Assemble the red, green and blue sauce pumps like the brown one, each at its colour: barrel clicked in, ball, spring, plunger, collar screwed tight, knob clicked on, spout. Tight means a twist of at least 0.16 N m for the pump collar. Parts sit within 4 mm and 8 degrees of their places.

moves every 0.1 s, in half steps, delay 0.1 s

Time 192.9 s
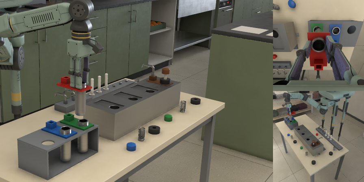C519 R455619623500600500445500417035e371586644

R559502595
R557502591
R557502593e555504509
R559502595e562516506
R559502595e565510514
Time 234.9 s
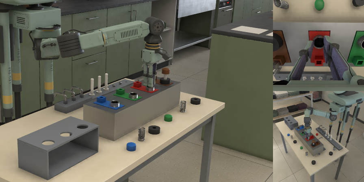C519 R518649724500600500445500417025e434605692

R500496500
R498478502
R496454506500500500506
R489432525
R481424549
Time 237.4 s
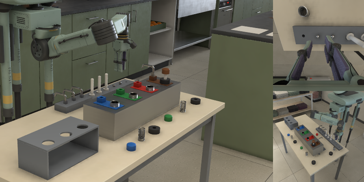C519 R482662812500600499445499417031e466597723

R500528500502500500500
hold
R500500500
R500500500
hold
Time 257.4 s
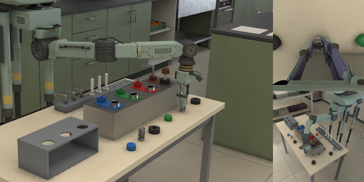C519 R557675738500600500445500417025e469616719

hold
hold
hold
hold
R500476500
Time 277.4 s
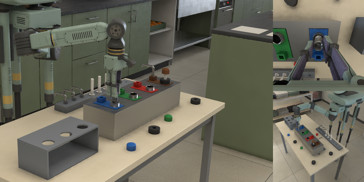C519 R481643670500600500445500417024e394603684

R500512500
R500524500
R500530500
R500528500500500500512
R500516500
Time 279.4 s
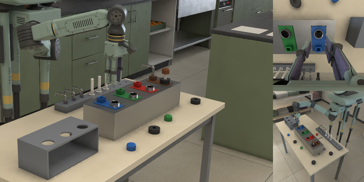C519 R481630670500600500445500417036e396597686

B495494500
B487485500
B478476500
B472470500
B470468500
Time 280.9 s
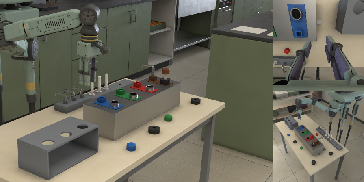C519 R456630664500600500445500417037e372597680

R502488544500500500495
R506496572
R507508594
R508516606
R508516608
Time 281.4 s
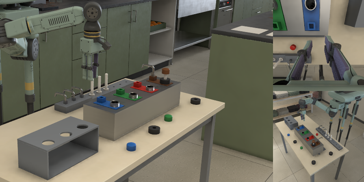C519 R457630681500600500445500417032e371595680

R508516606
R510518606
R508518606
R508518606
R508516606
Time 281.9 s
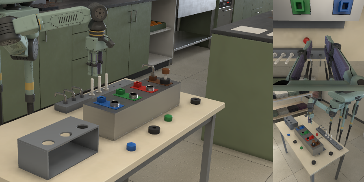C519 R459635710500600499444499417032e375592682

R508518608e548494507
R508518608e564518500
R510518608e570516506
R510518606e569502516
R508516604e579512518
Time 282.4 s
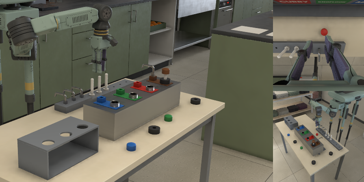C519 R462640739500600499444499417032e389592684

R508516608e585512523
R510518604e580500534
R508518606e588514537
R508518604e589514543
R508520604e585506553
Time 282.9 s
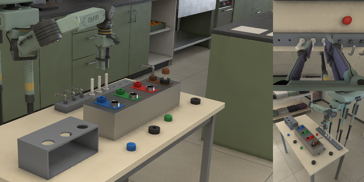C519 R463645768500600500445500417032e412593692

R508520598e583520553
R504524576e566528542
R505526548e542520528
R503516522
hold
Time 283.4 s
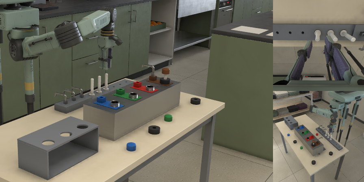C519 R465651788500600500445500417032e431598704

hold
hold
R500518500
R502536500
R502546498
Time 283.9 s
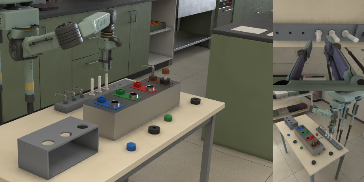C519 R465653788500600500444500417032e431598704

R500548498
R500542500
R500534500
R500522500
hold
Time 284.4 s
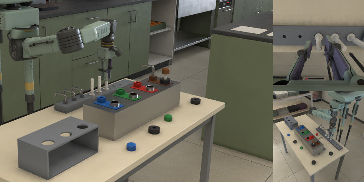C519 R465665788500600500445500417032e433603703

hold
R500498500500500500468
hold
hold
hold
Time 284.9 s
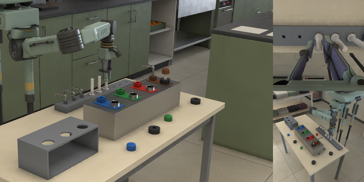C519 R465665788500600500445500417020e433604703

hold
hold
hold
hold
hold
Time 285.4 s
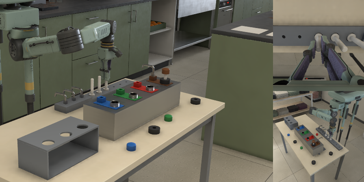C519 R465665788500600500445500417011e433603703

hold
hold
hold
hold
R502500502
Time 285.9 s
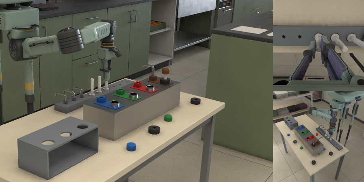C519 R465665788500600500445500417011e433603703

hold
R500500500
hold
R500496500
R500476500
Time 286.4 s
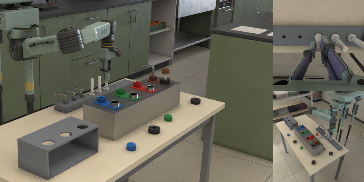C519 R465665788500600500444500417011e433603703

R502452498
R507428490
R519412477e484474497
R534414458
R547428441
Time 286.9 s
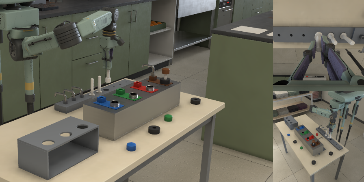C519 R468648784500600500445500417011e430598703

R558442429
R564452420
R564464420
R565468418
R566472420
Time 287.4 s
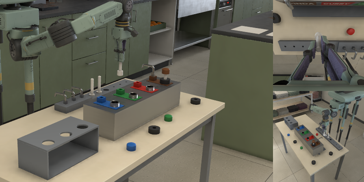C519 R484634765499600501445500417011e425595700

R567470416e506506502
R567470416e510502507
R566472420
R567474418
R567478418
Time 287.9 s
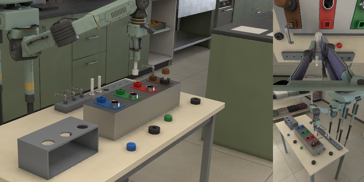C519 R502625742499600501445500417011e427595702

R566498420
R560518426
R541538450
R523544475
R508530494
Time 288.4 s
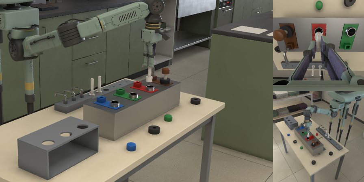C519 R516629725499600501444500417011e433597707

hold
hold
hold
R502508500
R502516500
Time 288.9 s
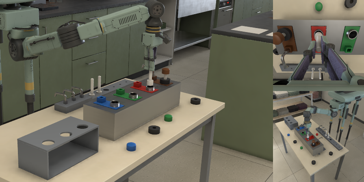C519 R517631724500600500445500417011e433599706

R502522500
R500526500
R500530500
R502540500
R502548500
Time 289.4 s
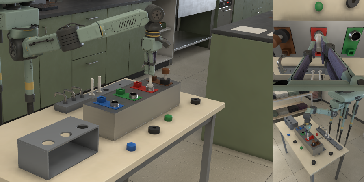C519 R517637724500600500444500417011e433601704

R500554500
R500554500
R502548500
R502532500
hold
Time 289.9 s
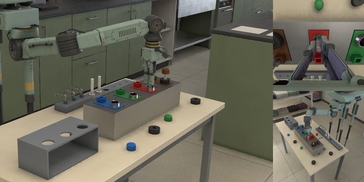C519 R517647724500600500444500417011e432606702

hold
R500510500
R500502500500500500517
R500500500
hold
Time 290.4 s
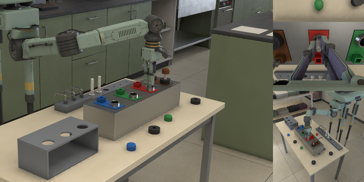C519 R517647724500600500444500417015e432606702

hold
hold
hold
hold
hold
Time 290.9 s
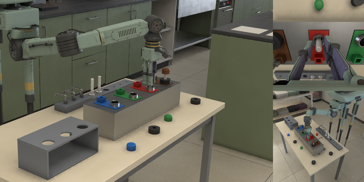C519 R517647724500600500444500417028e432606701

R498478502
R490456509500500500504
R472446528
R450450545
R433468558e473488480
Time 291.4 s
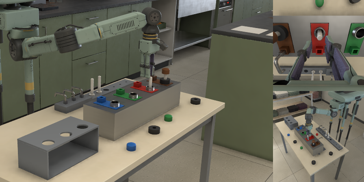C519 R513638728501600500444500417032e431602702

R426490564
R424510566
R422518569
R422522569
R422524569
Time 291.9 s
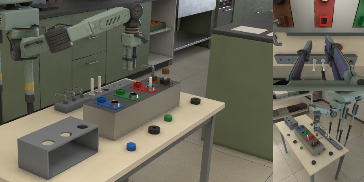C519 R493638746501600499444500417032e422600695

R426522566
R422522571
R424522568e498502498
R422524569e502504500
R426524566
